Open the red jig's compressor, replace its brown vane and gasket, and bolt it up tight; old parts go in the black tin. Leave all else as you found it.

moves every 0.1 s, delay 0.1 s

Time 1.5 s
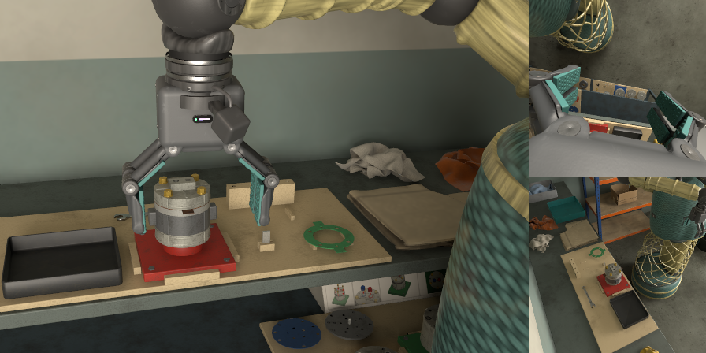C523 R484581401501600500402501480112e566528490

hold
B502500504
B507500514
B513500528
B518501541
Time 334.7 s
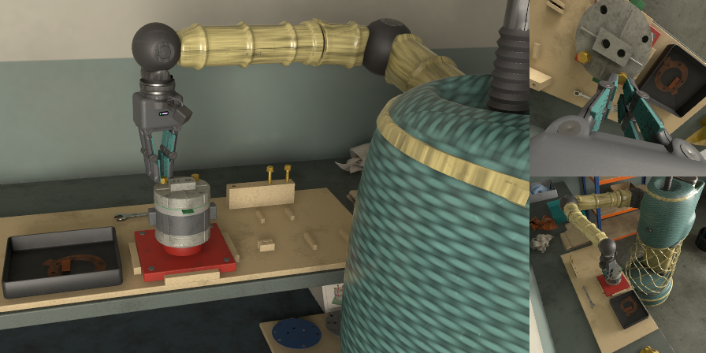C523 R452622535499600500409500459012e563569583

R509499500500549500500e509491501
R508499499500542499510
R501499499499507499507
R494499500500470500500
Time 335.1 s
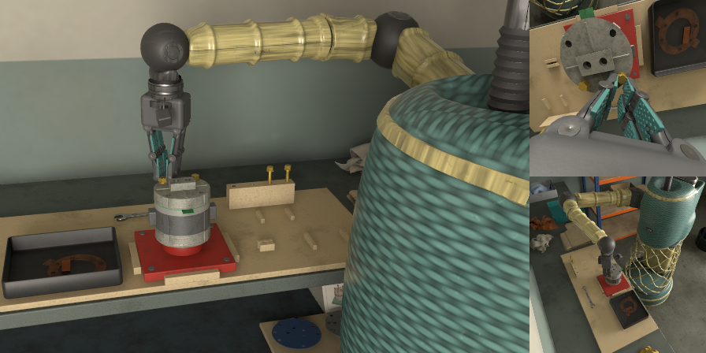C523 R455622535500600501402499521012e566566584

R491499499500453500500e491509499
R490499498500449500500e490510499
R491500496501449500500e490510499
R492500495501449500500
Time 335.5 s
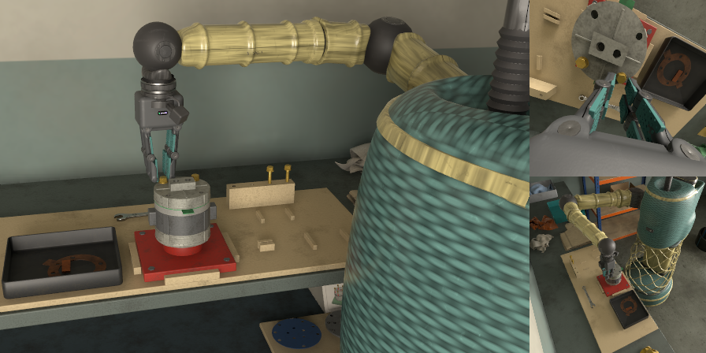C523 R451622535500600500412500453019e563569583

R494500493501449500500
R495500491500449500500
R496500490500449500500e493508499
R498500490501449500500e493509499
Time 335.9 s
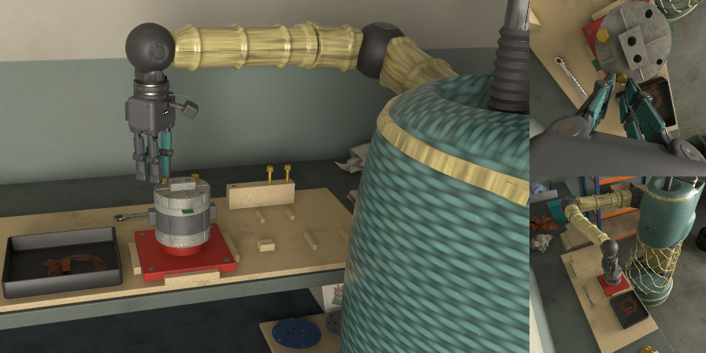C523 R449622531500600499470499405019e559571582

R500501490501448500500e494507499
R501500495500471500488
R500499503500513500500
R500500508500542500500
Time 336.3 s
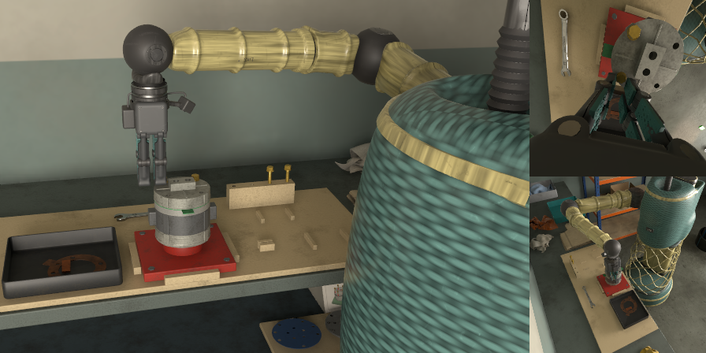C523 R449622529500600500521500402014e557574582

R501499509500552500500e505495501
R503499508499552500500
R504499507499551500500
R506499506500551500500
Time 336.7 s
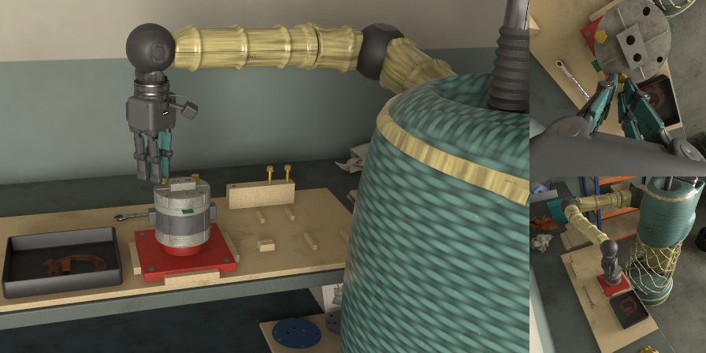C523 R449622533500600499447499415013e560572582

R507499505500551500500e508493501
R508499504500550500500e509497502
R509499502499549500500
R509499500499549500500
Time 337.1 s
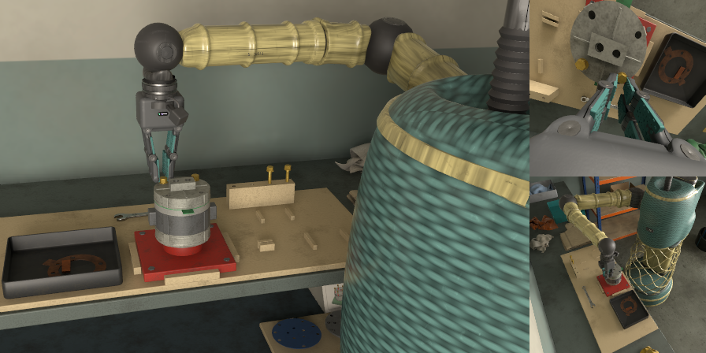C523 R452622535499600500403499475013e564569583

R508499499500542499500
R504499499500522499500
hold
R500499499499501500500
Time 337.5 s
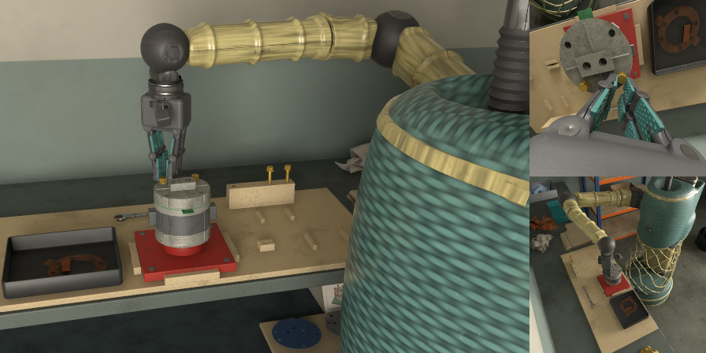C523 R455623535500600501403500523013e566565583

hold
hold
R496499500500479500510
R492499500500458500506e493509500
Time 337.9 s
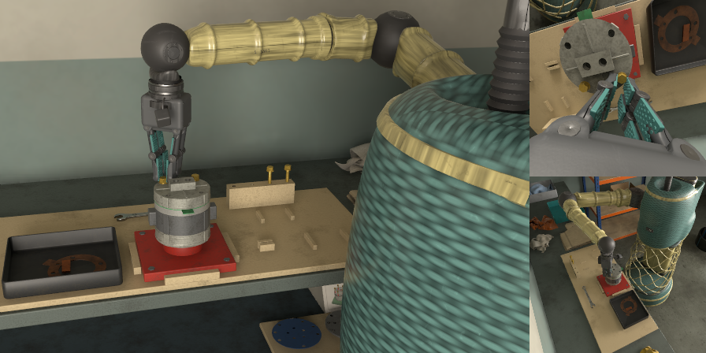C523 R455623535500600500402500519014e567565584

R491500499500452500500e490510499
R491501497501451500500e491509499
R492500495501451500500e489508498
R493499495501459500488e492507499
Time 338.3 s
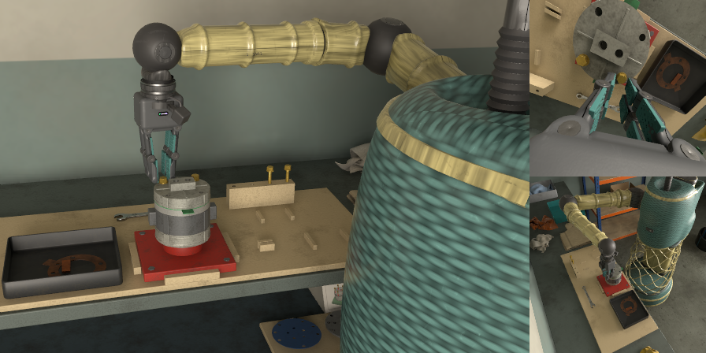C523 R451623534500600500414500448019e563569583

R499500500500493500500
R504500503500529500500
R507500504500546500500
R508500503500549500500
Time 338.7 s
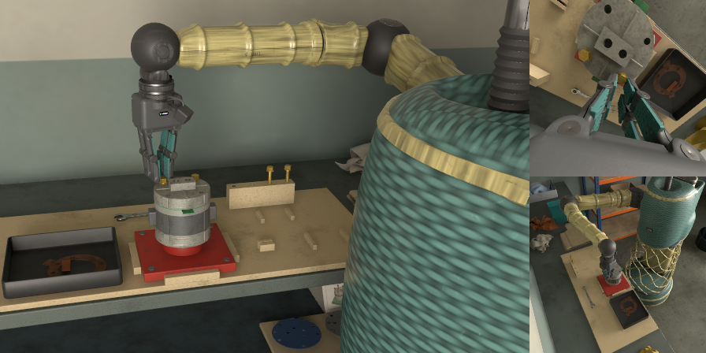C523 R451622534500600500412500453014e562570583

R509500502500549500500e510496502
R508500500500545500500
R505500500500528500500
R502500500500510500500
